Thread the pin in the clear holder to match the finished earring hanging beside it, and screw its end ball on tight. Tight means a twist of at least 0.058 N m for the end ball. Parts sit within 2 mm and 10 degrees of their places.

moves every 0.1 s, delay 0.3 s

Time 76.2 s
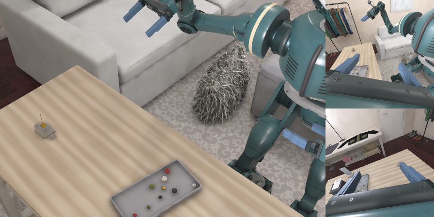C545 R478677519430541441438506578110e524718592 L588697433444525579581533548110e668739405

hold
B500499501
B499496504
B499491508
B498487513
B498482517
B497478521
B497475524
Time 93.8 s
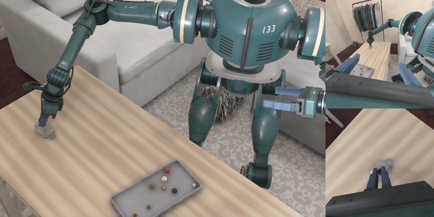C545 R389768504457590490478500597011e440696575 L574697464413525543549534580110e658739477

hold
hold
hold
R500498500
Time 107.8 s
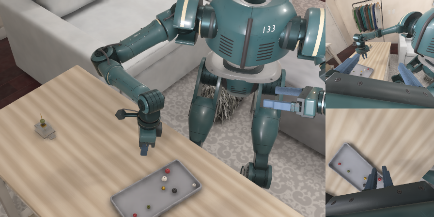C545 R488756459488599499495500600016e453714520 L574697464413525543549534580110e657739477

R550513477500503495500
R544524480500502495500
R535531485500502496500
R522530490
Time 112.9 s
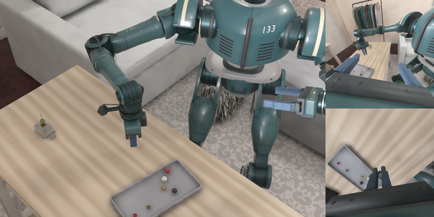C545 R469750468500600500483500598011e442708539 L574697464413524543549533580110e658739477

R449500524500494501500
R449500525500495500500
R449500525500495500500
R449500524500495501500
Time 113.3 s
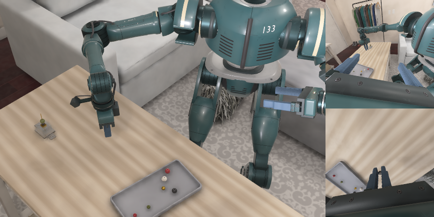C545 R448750478500600500475500597011e439704553 L574697464413525543549533580110e658739477

R449500524500494501500
R449500524500494500500
R449501525500495500500
R449503525500496501500
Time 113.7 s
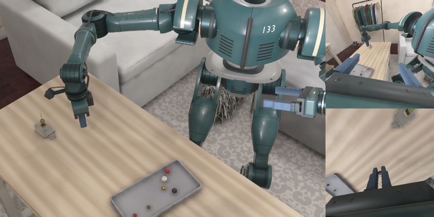C545 R426750488500600500468500595011e439701563 L574697464413525543549534580110e658739477

R452506524501496501500
R457507521
R466507516500498500500
R477506511
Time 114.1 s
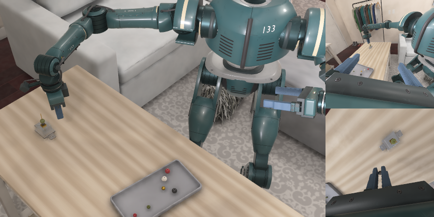C545 R405751499500600500461500592011e439700565 L574697464413525543549534580110e658739477

R489503505
R496501501
hold
hold
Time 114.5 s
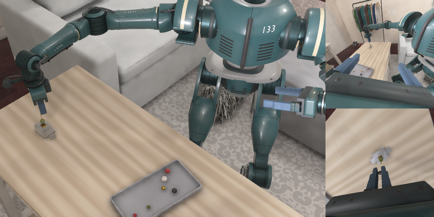C545 R392754505501600500459501591011e439701563 L574697464413525543549534580110e658739477

R496501499
R492503498
R493504497
R495504498
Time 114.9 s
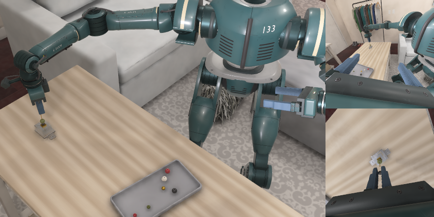C545 R391754505500600500459500591011e439701562 L574697464413525543549534580110e657739477

R497503499
R499503499
R500504500
R500505500
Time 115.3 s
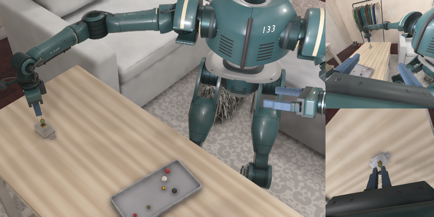C545 R389755504500600500459500591011e439702559 L574697464413525543549534580110e657739477

R499510500
R499515499
R499516499
R500514499
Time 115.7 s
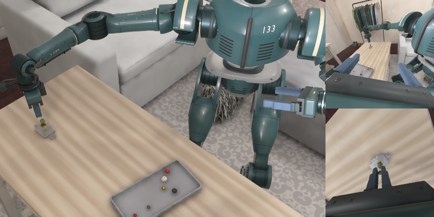C545 R389758504500600500459500591011e439703559 L574697464413525543549534580110e657739477

R500509500
hold
hold
hold
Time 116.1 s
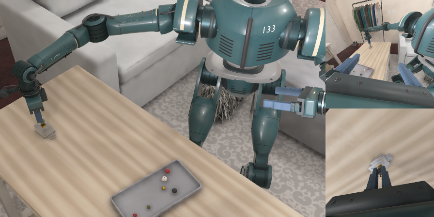C545 R388764503500600500459500591011e439704558 L574697464413525543549533580110e657739477

hold
R500500500500500500510
hold
hold
hold
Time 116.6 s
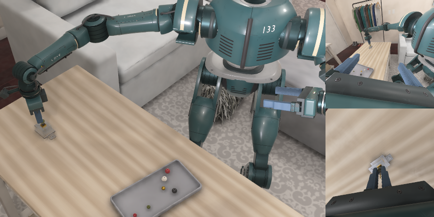C545 R388764503500600500459500591011e439704558 L574697464413525543549533580110e657739477

R500495500
R500485500
R502472499500499501506
R507462497500497501500
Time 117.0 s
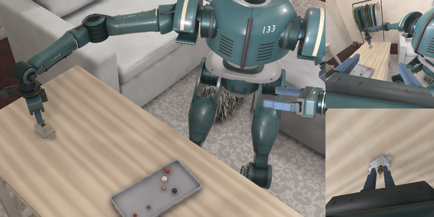C545 R388764503500600500459500591021e439704558 L574697464413525543549533580110e657739477

R518466491499493501500
R534482485497487503500
R544498481496483503500
R549504480496482503500
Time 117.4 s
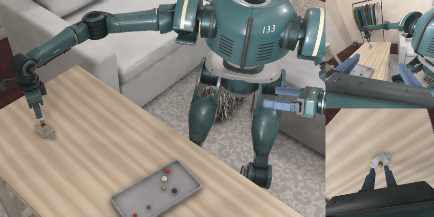C545 R391751502499600499456500590027e439701561 L574697464413525543549533580110e657739477

R549505479496482503500
R549505479496482503500
R549505478496481503500
R549505478496481503500
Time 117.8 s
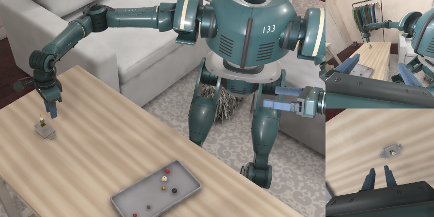C545 R409750495495600494436501577027e439699568 L574697464413525543549533580110e657739477

R549504478496482504500
R549504479496482504500e498501490
R549504479496482503500
R548503478495482501500
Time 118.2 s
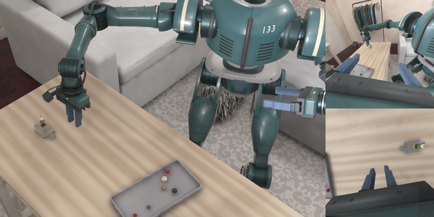C545 R429752486492599486418501557027e439700567 L574697464413525543549533580110e657739477

R549504479495482500500
R550504478494482500500
R550504479494482500500
R550504479495481500500
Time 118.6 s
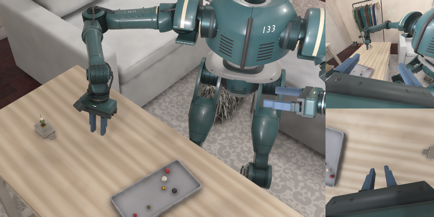C545 R450753477493597478406500534027e439702561 L574697464413525543549534580110e657739477

R550504479495482500500
R550504479494482500500
R550506479494482500500
R549511480495482500500
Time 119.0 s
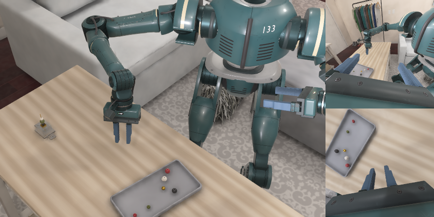C545 R471755468499595469400501507027e440707551 L574697464413525543549533580110e658739477

R546519482495483500500e510515473
R538528485496486500500
R527530489496490500500
R516526494498493499500
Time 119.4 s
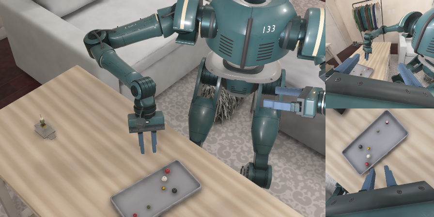C545 R492759460508593463402501481027e444713539 L574697464413525543549533580110e658739477

R506516498
R502507500
hold
R500500500
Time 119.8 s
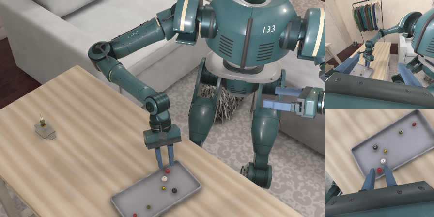C545 R502770456513591461405500468027e447719535 L574697464413525543549533580110e657739477

hold
R500503500
R502507499
R502510499
R501511500
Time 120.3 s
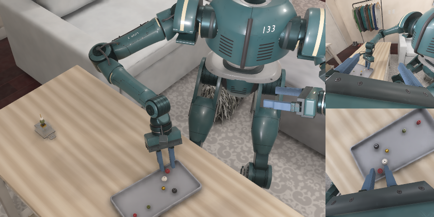C545 R502771456514591461405500468027e447719535 L574697464413525543549534580110e657739477

R500510500
R501507500
R501503500
hold
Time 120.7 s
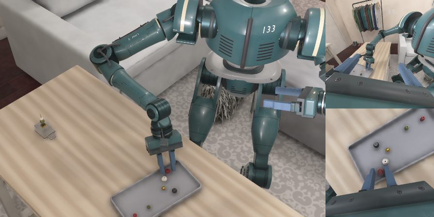C545 R502776456514591461405500468027e448721534 L574697464413525543549533580110e657739477

hold
R500500500500500500497
hold
R500500500500500500497
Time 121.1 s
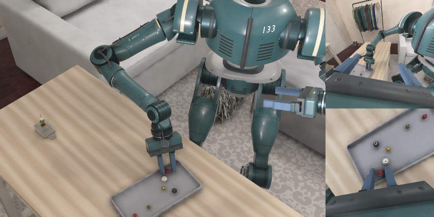C545 R503776456514591461405500468027e448721534 L574697464413525543549533580110e657739477

hold
R500500500500500500497
hold
R500500500500500500497
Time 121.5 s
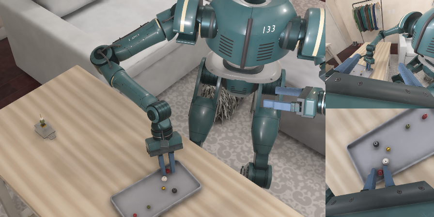C545 R503776456514591461405500468021e448721534 L574697464413525543549533580110e657739477

hold
R500500500500500500497
hold
R500498500
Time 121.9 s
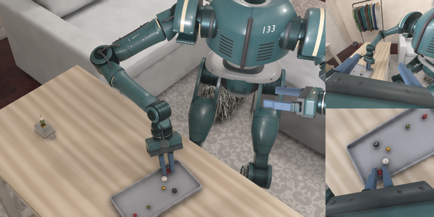C545 R503776456514591461405500468016e448721534 L574697464413525543549533580110e657739477

R500493500
R500487500
R500482500
R499484500
R499492500
hold
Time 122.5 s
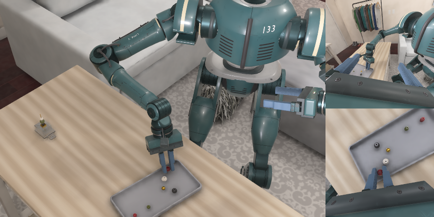C545 R503772456514591461405500468016e447720534 L574697464413525543549533580110e657739477

hold
hold
R493493503500503500500
R485485506500506500500
R474476510500511500500
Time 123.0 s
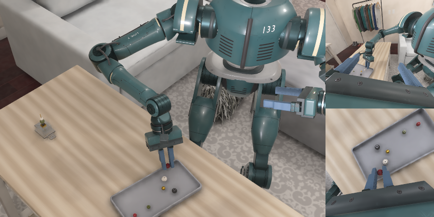C545 R503770456514591461405500468016e447719534 L574697464413525543549533580110e657739477

R467471514500515500500
R461470516500517500500
R459472517500518500500
R458478517500519500500
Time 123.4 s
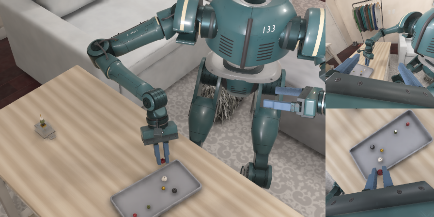C545 R495762459509591459402500479016e443714541 L574697464413525543549533580110e657739477

R458484517500519500500
R459490517501519500500
R460494518501519500500
R461498517500519501500
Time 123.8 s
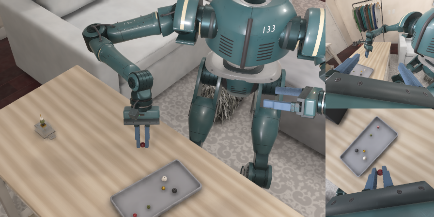C545 R478752466498591458400500506016e439706554 L574697464413524543549534580110e657739477

R460500518500520501500
R460500517500520500500
R460500518500519500500
R461500518501519500500
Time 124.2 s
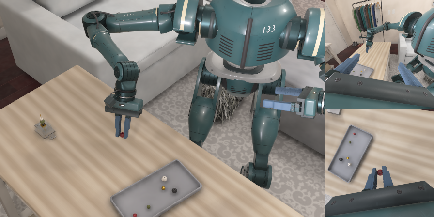C545 R461749473486591460406500533016e439701564 L574697464413525543549533580110e657739477

R461500518501519501500
R462500517500519501500
R462500518500519500500
R461500518500520500500
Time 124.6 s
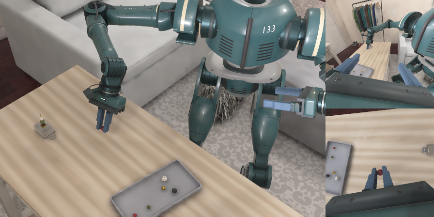C545 R444749481476591466419500558016e439697572 L574697464413525543549534580110e657739477

R461499518500520500500
R462499519500519500500
R461500519500519500500
R458502520500519501500
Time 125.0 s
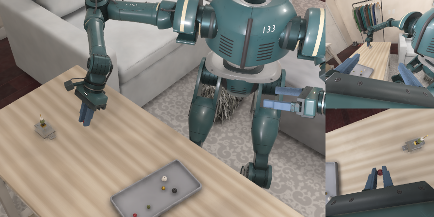C545 R428749488467591474438500579016e440694577 L574697464413525543549534580110e657739477

R455503522501518501500
R454505523501515500500
R457507521500512500500
R466507516500508500500
